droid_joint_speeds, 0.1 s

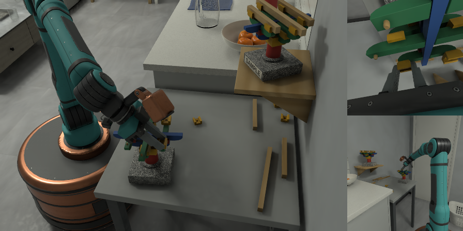R joints 53 4 100 40 57 -72, 591 -502 174, 66 2 -75, -3 100 0, 27. Base. Camera 762 -1138 805, -15 76 -64, 99 14 -7

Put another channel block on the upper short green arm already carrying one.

[0.00, 0.00, -0.01, -0.01, 0.01, 0.01, 0.66, 0.000, 0.000, 0.00]
